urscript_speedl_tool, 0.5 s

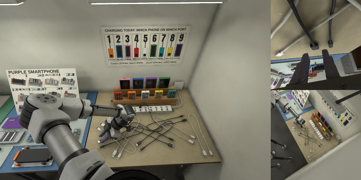R -185 691 330, -66 71 -25, 36 1 -93, 27. Base. Head -3 44. Camera 723, 0 69 72, 100 0 0

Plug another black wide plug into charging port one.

speedl(in_tool([0.016, 0.002, 0.017, 0.01, 0.00, 0.01]), a=5)
rq_move(193)
set_base([0.000, 0.000, 0.000])
set_head([0.00, 0.00])
